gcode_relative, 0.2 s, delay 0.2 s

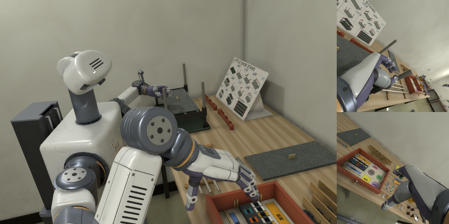R 411 -324 1184, 5 3 -100, 95 29 6, 96, tips 15 -12 123, 21 106 124, 4 106 125, -13 107 122, -28 104 102. L 219 625 1034, 32 -95 -4, -95 -32 6, 14, tips 16 -35 122, 23 -64 124, 6 -64 124, -10 -41 65, -21 -39 58. Base. Camera 379 -746 1572, -10 90 -42, 99 5 -11

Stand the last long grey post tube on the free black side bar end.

T2 G91 G1 X36.4 Y-16.7 Z10.0 A3.6 B9.9 C0.3 S25.4
